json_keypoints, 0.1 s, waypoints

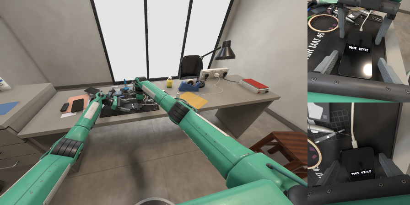R 795 -15 18, 0 20 -98, -100 -3 -1, 91. L 790 64 20, 4 -86 -51, -100 -5 0, 92. Camera 140 -16 566, 76 -16 -63, -20 -98 0
{"right": {"points": [794.9, -39.5, 135.3, 850.2, -13.4, 18.1, 739.4, -16.8, 17.5]}, "left": {"points": [785.2, 166.9, 80.9, 733.8, 61.1, 19.9, 846.1, 66.2, 20.0]}}

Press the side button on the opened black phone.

{"right": {"points": [794.2, -39.4, 135.8, 849.7, -12.6, 18.8, 738.4, -17.9, 17.8]}, "left": {"points": [785.6, 164.8, 81.8, 733.4, 59.1, 21.3, 845.7, 63.4, 21.2]}}
